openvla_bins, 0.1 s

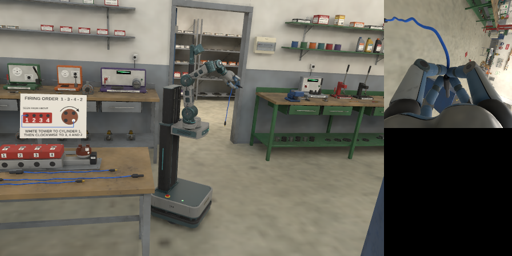R 372 -356 2435, 68 54 49, 71 -32 -63, 13, tips 0 -16 153, 9 0 152, 0 16 154, -23 0 157. Base. Camera 870, 7 -95 -30

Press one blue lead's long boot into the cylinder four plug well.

128 128 128 128 128 128 0 128 128 128 128 128 128 128 128 128 128 128 128 131 128 127
